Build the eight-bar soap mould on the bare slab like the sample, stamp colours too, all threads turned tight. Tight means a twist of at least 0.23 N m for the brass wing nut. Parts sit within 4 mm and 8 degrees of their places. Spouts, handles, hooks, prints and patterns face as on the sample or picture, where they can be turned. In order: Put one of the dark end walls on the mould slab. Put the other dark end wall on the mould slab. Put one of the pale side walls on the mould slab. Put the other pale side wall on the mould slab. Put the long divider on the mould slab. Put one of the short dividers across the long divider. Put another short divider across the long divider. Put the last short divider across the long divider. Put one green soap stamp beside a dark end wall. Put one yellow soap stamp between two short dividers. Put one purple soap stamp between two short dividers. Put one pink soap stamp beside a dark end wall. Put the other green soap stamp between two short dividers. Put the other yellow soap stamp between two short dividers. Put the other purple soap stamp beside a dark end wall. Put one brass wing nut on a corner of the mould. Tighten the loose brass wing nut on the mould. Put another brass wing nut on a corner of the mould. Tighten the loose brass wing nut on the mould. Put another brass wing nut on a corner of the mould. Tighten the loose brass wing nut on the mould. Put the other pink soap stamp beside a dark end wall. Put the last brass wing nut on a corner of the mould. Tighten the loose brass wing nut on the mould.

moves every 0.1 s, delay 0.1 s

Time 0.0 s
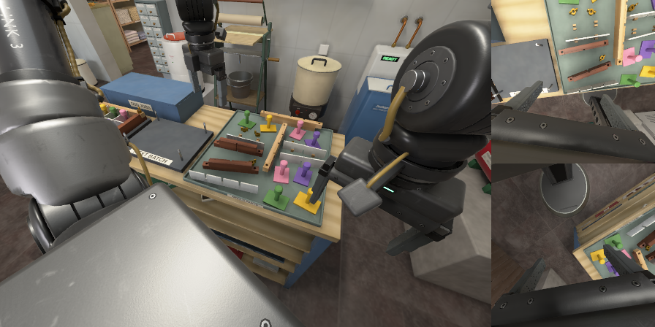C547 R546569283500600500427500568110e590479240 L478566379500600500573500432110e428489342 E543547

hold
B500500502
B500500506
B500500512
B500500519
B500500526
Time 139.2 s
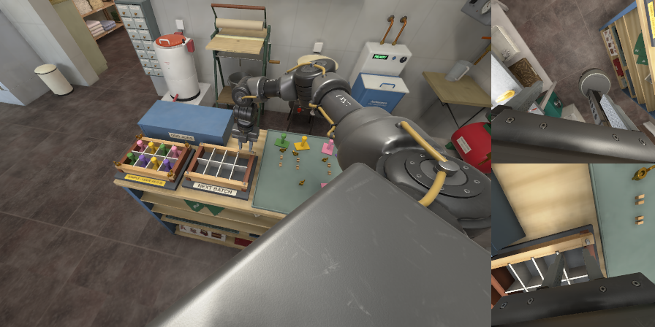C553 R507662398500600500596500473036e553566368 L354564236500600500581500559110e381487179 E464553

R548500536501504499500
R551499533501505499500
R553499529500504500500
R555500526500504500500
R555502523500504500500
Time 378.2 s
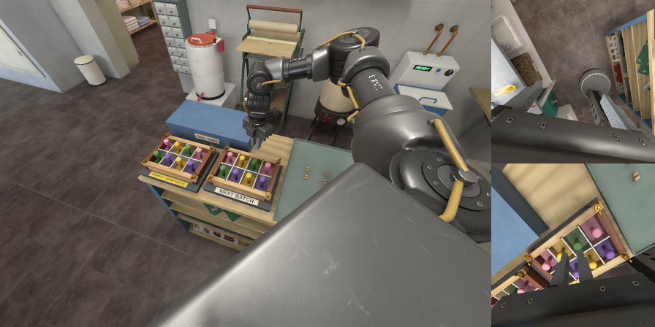C553 R516644383500600500573500432016e569549368 L354565236500600500581500559110e381487179 E464553

hold
hold
R500499500500500500540
R500500500500500500540
R499500500500500500540
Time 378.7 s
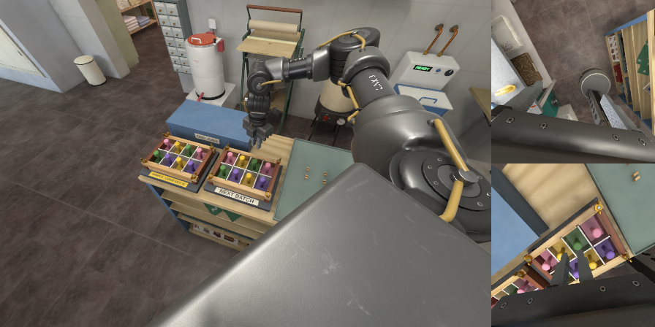C553 R516644383500600500573500432017e569549368 L354565236500600500581500559110e380487179 E464553

R500500500500500500540
R500500500500500500540
R501500500500500500540
R500500500500500500540
R500500500500500500528
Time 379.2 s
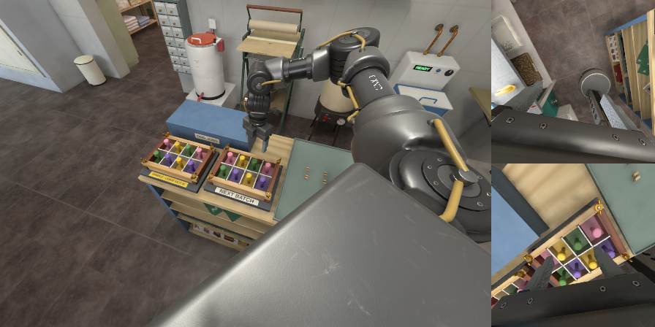C553 R516644383500600500573500432082e569549368 L354565236500600500581500559110e381487179 E464553

hold
hold
hold
hold
hold
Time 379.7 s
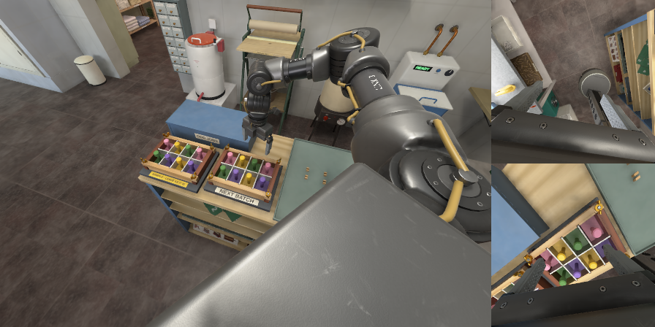C553 R516644383500600500573500432110e569549368 L354565236500600500581500559110e381487179 E464553

hold
hold
hold
hold
hold
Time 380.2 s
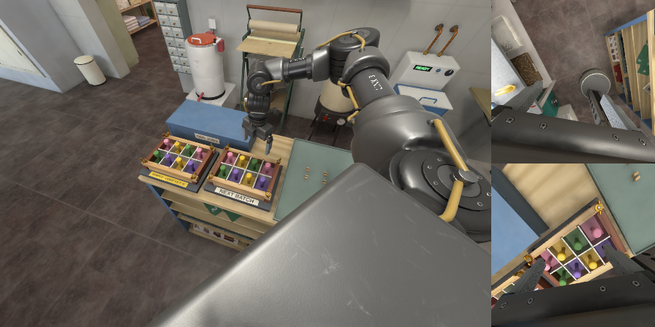C553 R516644383500600500573500432110e569549368 L354565236500600500581500559110e381487179 E464553

done
